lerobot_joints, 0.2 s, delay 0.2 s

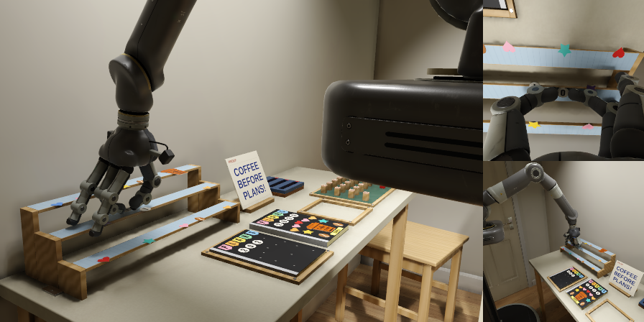R joints 5 56 8 89 -19 32 -99, 701 20 111, 14 3 -99, -17 99 0, 16, tips 0 -22 158, 30 101 173, 0 18 160, -30 105 172. Torso joints 910. Base. Camera -62 492 399, 67 -71 -21, -73 -69 2
{"j1.pos": 4.6, "j2.pos": 56.0, "j3.pos": 8.0, "j4.pos": 88.7, "j5.pos": -19.0, "j6.pos": 32.4, "j7.pos": -99.4, "grip.pos": 11, "thumb_x.pos": 0.0, "thumb_y.pos": -21.5, "thumb_z.pos": 158.1, "index_x.pos": 30.3, "index_y.pos": 100.9, "index_z.pos": 173.4, "middle_x.pos": 0.0, "middle_y.pos": 17.9, "middle_z.pos": 160.1, "ring_x.pos": -30.3, "ring_y.pos": 104.9, "ring_z.pos": 171.8, "t1.pos": 909.8, "forward.pos": 0.0, "left.pos": 0.0, "turn_left.pos": 0.0}

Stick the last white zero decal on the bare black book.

{"j1.pos": 4.6, "j2.pos": 55.8, "j3.pos": 8.0, "j4.pos": 88.7, "j5.pos": -19.1, "j6.pos": 32.7, "j7.pos": -99.5, "grip.pos": 1, "thumb_x.pos": 0.0, "thumb_y.pos": -18.8, "thumb_z.pos": 157.0, "index_x.pos": 30.3, "index_y.pos": 109.3, "index_z.pos": 169.0, "middle_x.pos": 0.0, "middle_y.pos": 15.0, "middle_z.pos": 158.3, "ring_x.pos": -30.3, "ring_y.pos": 108.8, "ring_z.pos": 168.8, "t1.pos": 909.8, "forward.pos": 0.0, "left.pos": 0.0, "turn_left.pos": 0.0}
